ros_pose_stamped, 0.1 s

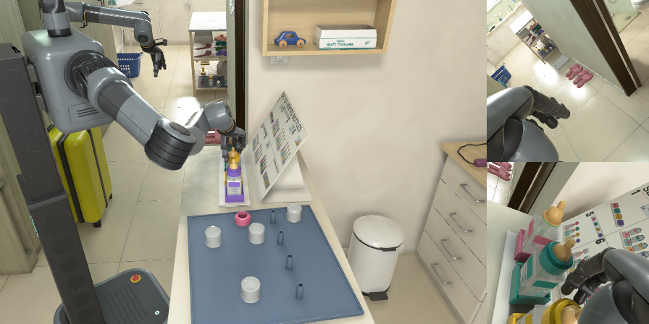R 481 -221 976, -1 -1 -100, 90 44 -1, 56, tips 17 10 124, 27 83 125, 6 83 124, -13 40 66. L 518 424 1118, 1 0 -100, -64 -77 0, 96, tips 17 13 122, 29 -106 123, 6 -107 125, -18 -107 121. Camera -177 -1183 1627, 51 69 -51, 81 -59 0
right_pose: {position: {x: 0.4805, y: -0.2214, z: 0.9758}, orientation: {x: 0.531, y: 0.847, z: -0.007, w: 0.001}}
right_gripper: {position: 0.0562}
right_thumb: {thumb_x: 0.0170, thumb_y: 0.0100, thumb_z: 0.1236}
right_index: {index_x: 0.0268, index_y: 0.0828, index_z: 0.1249}
right_middle: {middle_x: 0.0056, middle_y: 0.0826, middle_z: 0.1242}
right_ring: {ring_x: -0.0131, ring_y: 0.0399, ring_z: 0.0665}
left_pose: {position: {x: 0.5180, y: 0.4240, z: 1.1184}, orientation: {x: -0.940, y: 0.342, z: -0.003, w: 0.001}}
left_gripper: {position: 0.0960}
left_thumb: {thumb_x: 0.0169, thumb_y: 0.0126, thumb_z: 0.1220}
left_index: {index_x: 0.0291, index_y: -0.1060, index_z: 0.1235}
left_middle: {middle_x: 0.0056, middle_y: -0.1069, middle_z: 0.1246}
left_ring: {ring_x: -0.0180, ring_y: -0.1070, ring_z: 0.1210}

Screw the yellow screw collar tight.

right_pose: {position: {x: 0.4812, y: -0.2231, z: 0.9767}, orientation: {x: 0.384, y: 0.923, z: -0.001, w: 0.002}}
right_gripper: {position: 0.0563}
right_thumb: {thumb_x: 0.0170, thumb_y: 0.0101, thumb_z: 0.1236}
right_index: {index_x: 0.0274, index_y: 0.0829, index_z: 0.1249}
right_middle: {middle_x: 0.0056, middle_y: 0.0828, middle_z: 0.1243}
right_ring: {ring_x: -0.0133, ring_y: 0.0403, ring_z: 0.0660}
left_pose: {position: {x: 0.5182, y: 0.4241, z: 1.1181}, orientation: {x: -0.940, y: 0.342, z: -0.002, w: 0.001}}
